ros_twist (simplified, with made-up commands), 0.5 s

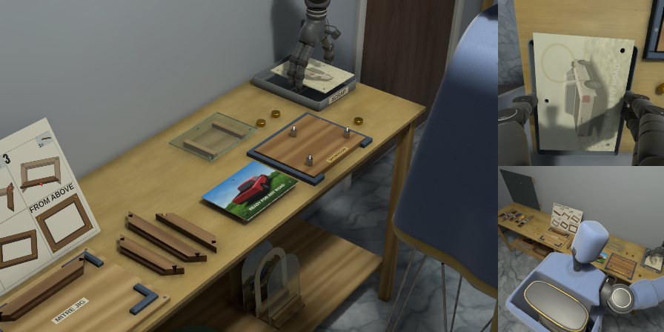R 823 -457 66, 0 2 -100, 1 100 2, 145, tips 0 -84 177, 15 83 179, -15 83 178. Base. Camera -494 1402 1253, 53 -63 -56, -76 -65 0

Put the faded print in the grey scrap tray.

twist: {linear: {x: 0.044, y: 0.008, z: -0.052}, angular: {x: 0.00, y: 0.00, z: 0.02}}
gripper: {position: 0.130}
thumb: {thumb_x: 0.000, thumb_y: 0.000, thumb_z: 0.000}
index: {index_x: 0.000, index_y: 0.000, index_z: 0.000}
middle: {middle_x: 0.000, middle_y: 0.000, middle_z: 0.000}
cmd_vel: {linear: {x: 0.000, y: 0.000}, angular: {z: 0.000}}
